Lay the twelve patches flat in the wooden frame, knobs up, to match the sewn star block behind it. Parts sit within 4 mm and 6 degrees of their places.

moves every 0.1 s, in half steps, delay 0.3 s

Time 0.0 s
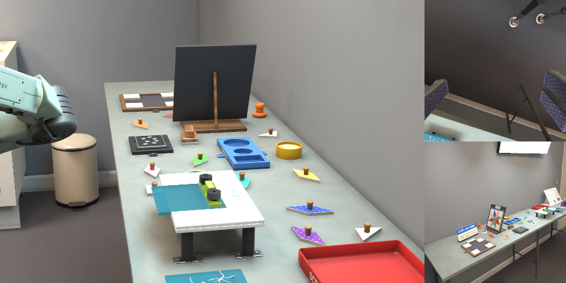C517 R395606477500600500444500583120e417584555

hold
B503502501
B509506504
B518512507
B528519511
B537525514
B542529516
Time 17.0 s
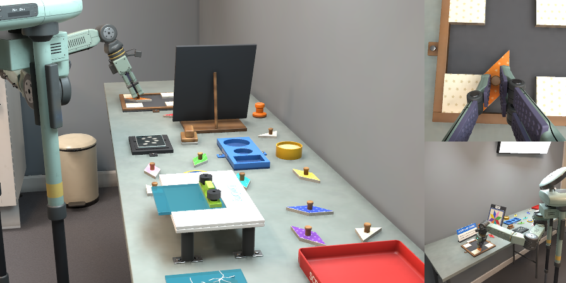C517 R428638841542590509521500402012e330601784

R500488500
R499466497
R495446490499500504500
R484438480498498511500
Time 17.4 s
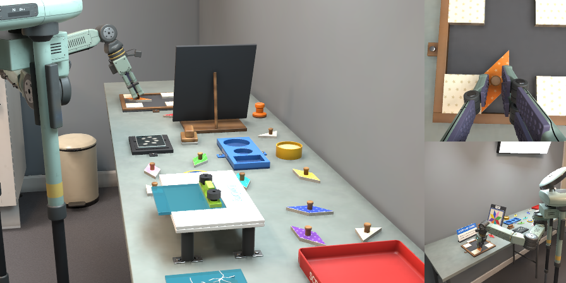C517 R428638841542590509520500402018e330601784

R468446472497498519516
R453470467494500527500
R446486462494500532500
R445494457493500533500
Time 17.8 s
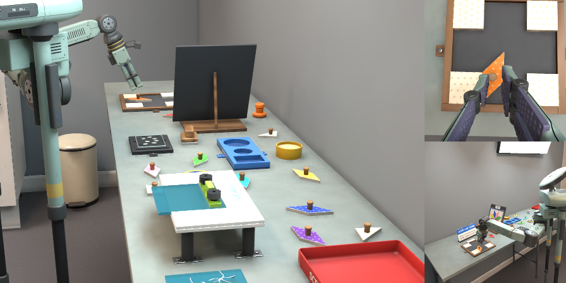C517 R426628838538592508521500402018e330594784

R450496456492500531500
R457498460492500526500
R463498469496500521500
R475500476496500517500
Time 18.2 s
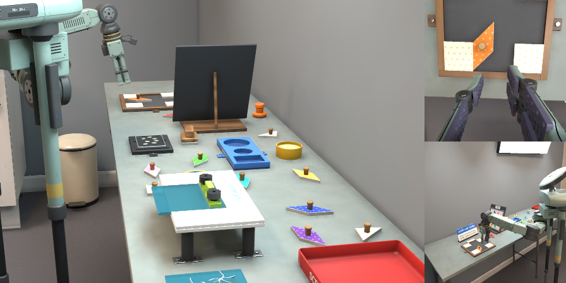C517 R415624830518598504521501402034e330583781

R485500486
R494500494498500503500
hold
hold
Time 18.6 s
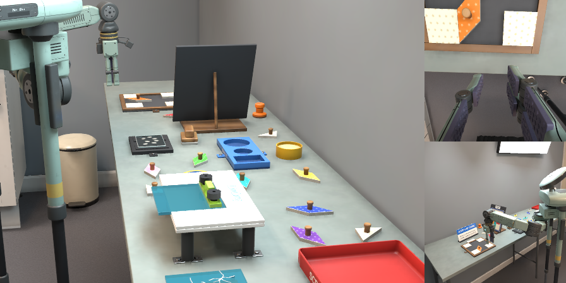C517 R408623823502600501521501402034e329578778

hold
B498500497
B490499487
B479498474
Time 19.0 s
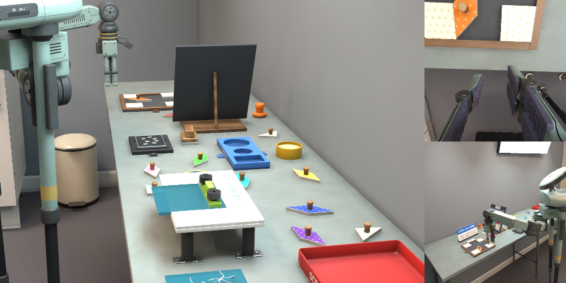C517 R407623822500600500521500402034e329577778

B468497460
B459497448
B453497439
B448497433
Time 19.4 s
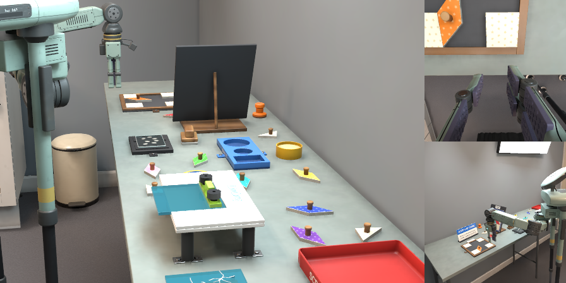C517 R413623814501600500516500401034e331577775

B445497430
B444498429
B445498430
B449497434
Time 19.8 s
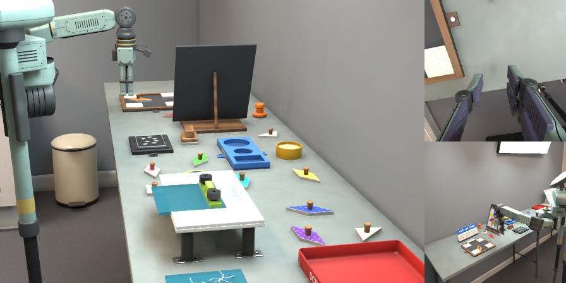C517 R429623781500600500497500400034e341577759

B455497442
B463498453
B471498464
B482498477
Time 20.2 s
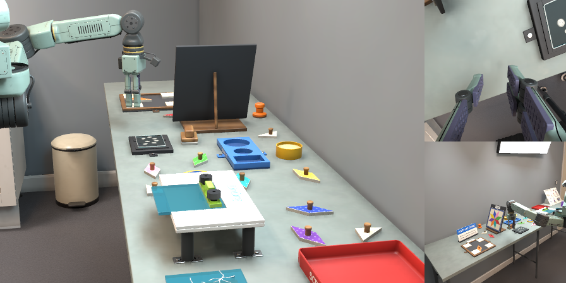C517 R438623742500600500477500403034e349577738

B494499489
B505497492
B514491482
B522483467
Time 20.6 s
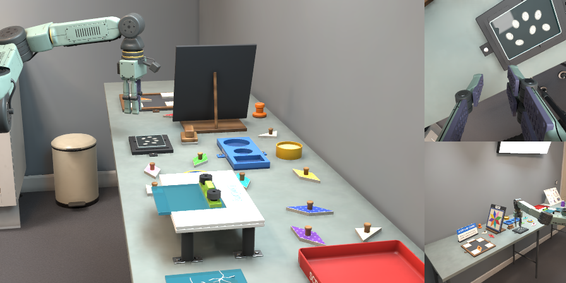C517 R440623723501600500468500405034e351577727

B529476453
B535470444
B541466435
B544463430
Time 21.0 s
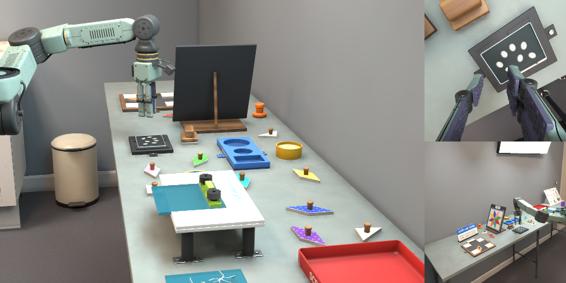C517 R455623712501600500461500408034e363577723

B544462428
B544462428
B542465432
B539468438
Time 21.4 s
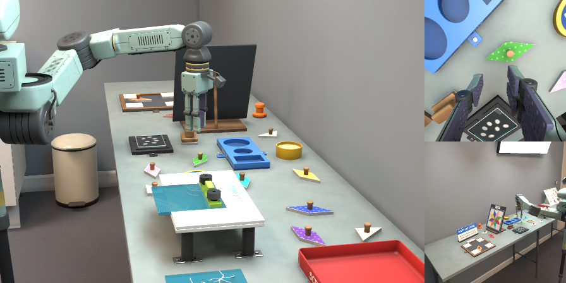C517 R493623674500600499444500417034e402577704

B533473447
B526479458
B518486471
B510493485
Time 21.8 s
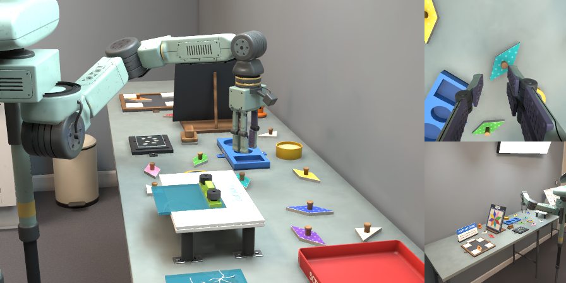C517 R523623629500600500429500430034e441577675

R499500502
hold
hold
hold
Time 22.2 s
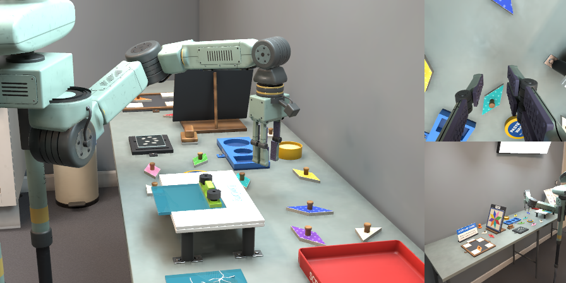C517 R532623611500600500424500435034e456577659

R503500495
R519500479
R537500457500498500500
R554502435500496500500
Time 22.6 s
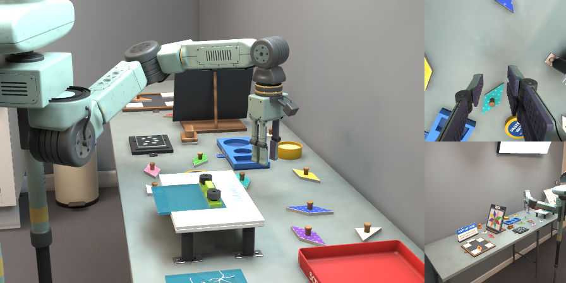C517 R531623612500600500424500435034e456577660

R567500419500496500500
R573500414500496500500
R573500414501496498500
R571500413501496498500
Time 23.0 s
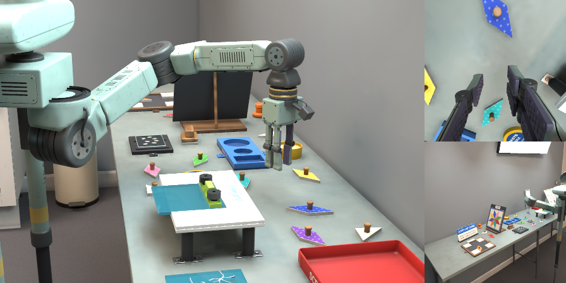C517 R541623601500600499425499434034e465577654

R572500411
R573502414499496497500
R574502412499496497500
R573504414499496497500
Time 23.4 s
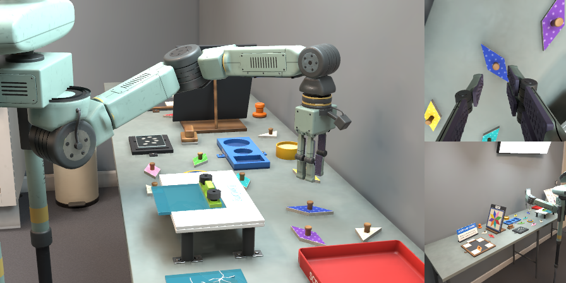C517 R556623582499600500427499432034e483576637

R571510417
R561520428501496498500
R547530442
R529532466
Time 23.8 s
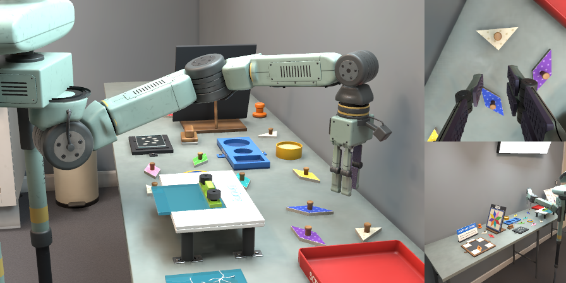C517 R572624564500600500429500430034e496578615

R516530487
R507520497498498499500
hold
hold
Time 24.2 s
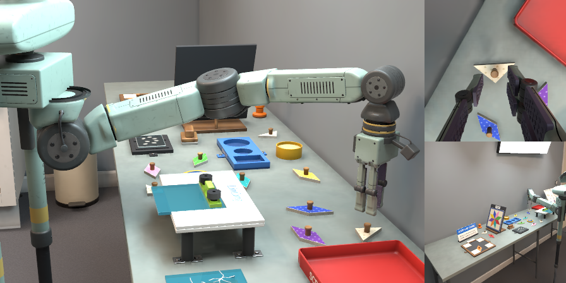C517 R581630553500600500430500429034e503582597

hold
hold
hold
R499500502
hold
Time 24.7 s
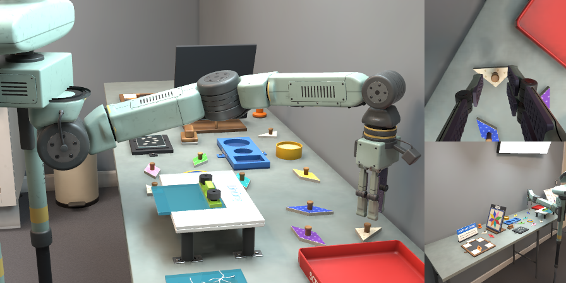C517 R582631553500600499430500428034e503584597

hold
hold
R496524507500494500500
R490546512500488500500
R491548511
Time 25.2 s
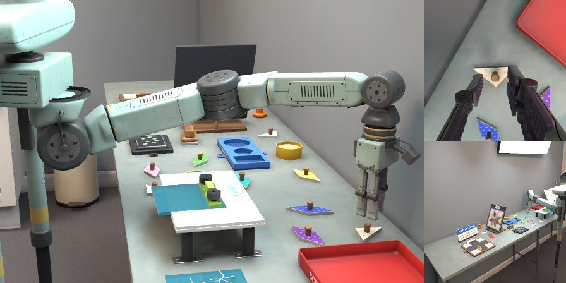C517 R581631553500600499430500428034e503584597

R496534502500498500466
R498520499
R500510500
hold
